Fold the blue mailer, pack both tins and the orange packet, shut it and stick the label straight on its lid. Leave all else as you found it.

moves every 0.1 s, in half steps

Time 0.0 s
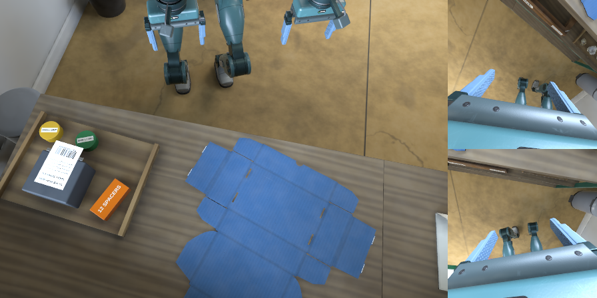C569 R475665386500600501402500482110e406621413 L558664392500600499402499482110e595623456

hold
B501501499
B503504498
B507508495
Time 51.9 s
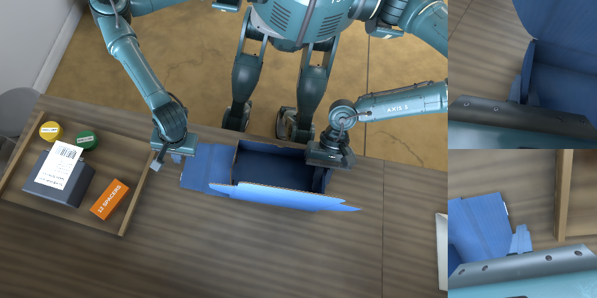C569 R473708321498600491401499516000e437641390 L567701297490576435401500516009e640627337

L500500500498500501510
L499498498
L499502498
L499512498
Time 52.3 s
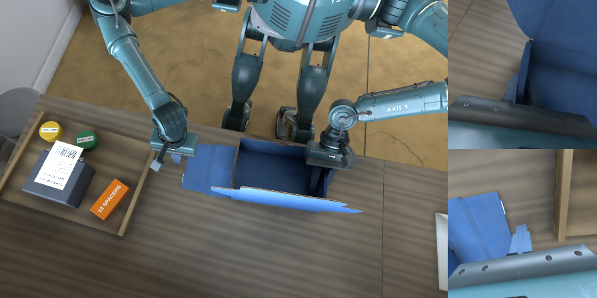C569 R473708321498600491401499516000e437641390 L567701297490575435401500516019e640627337

L500520500500500500490
L500524500502500499491
L501530502
L499536502
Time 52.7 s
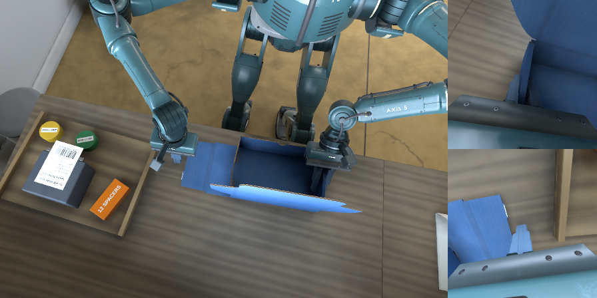C569 R473708321497599490401499516000e437641390 L567702297489575434401500515014e640628337

L499540502
L501538502502502499496
hold
L500536500
hold
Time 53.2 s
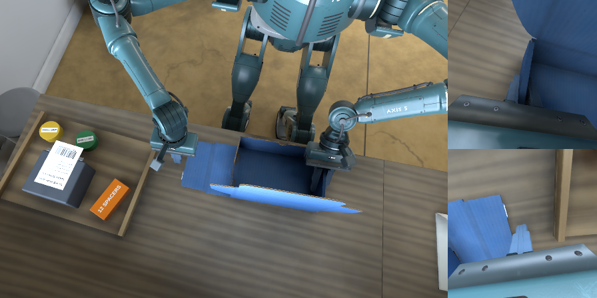C569 R473708321497599490401499516000e437641390 L567702297489576435401499516014e640628337

hold
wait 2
L498526501498500499510
L498516501e495498497
L498504501
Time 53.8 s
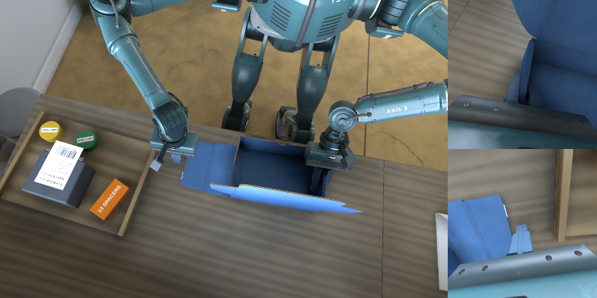C569 R473708321497600490401499516000e437641390 L567702297490576436401500516014e640627337

L498494501498500499495
L499492498
hold
L499500498498500501500
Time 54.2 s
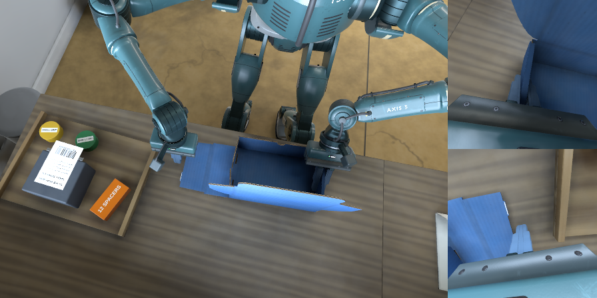C569 R473708321498600491401499516000e437641390 L567701297490575435401500516009e640627337

hold
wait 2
L499500498500500500495
L499500498500500500495
L500502500500500500495
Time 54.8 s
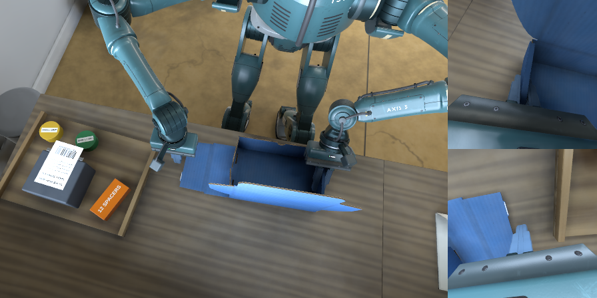C569 R473708321498600491401499516000e437641390 L567701297490575435401500516009e640627337

L500502500
hold
hold
L499500498500500500510
hold
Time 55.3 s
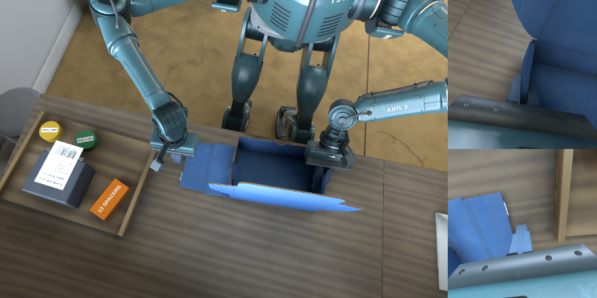C569 R473708321498600491401499516000e437641390 L567701297490575435401500516013e640627337

L499498498
L500506500
L500516500
L500522500500500500491
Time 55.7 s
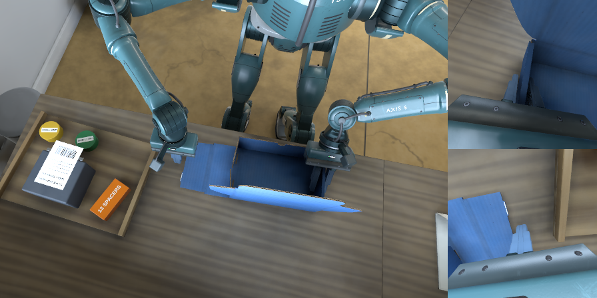C569 R473708321498600491401499516000e437641390 L567702297490575435401500516019e640627337

L499524498
L500530500
L500536500
L499536498
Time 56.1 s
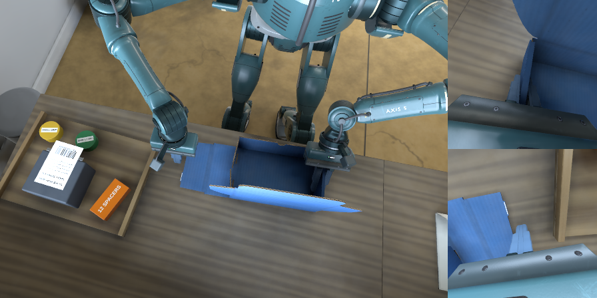C569 R473708321497599490401499516000e437641390 L567703297490576436401500515011e640628336

hold
hold
L499522496496500501497
L498510494
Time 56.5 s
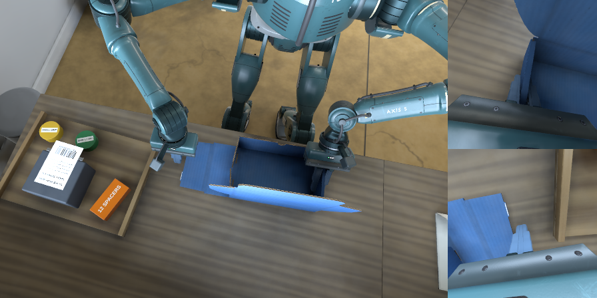C569 R473708321497599490401499516000e437641390 L567703297489577437401499515010e640628337

L500498492e496494501
L497488490
L498490494496500499500
L499494498
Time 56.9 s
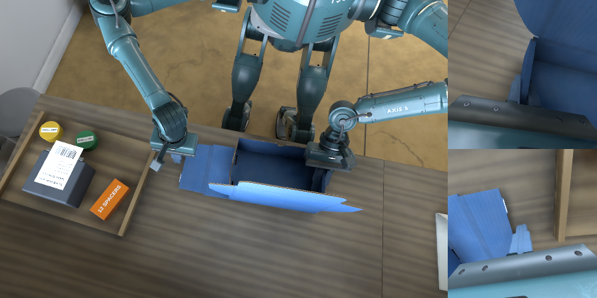C569 R473708321498600491401499516000e437642390 L567701296490576436401500516009e640627337

hold
L499500498
L499508498
L499516498
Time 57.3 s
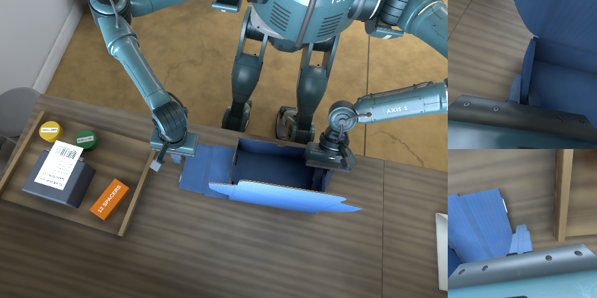C569 R473708321498600491401499516000e437641390 L567701296490576435401500516009e640627337

L502518499
L502524499
L502530499
L502536501
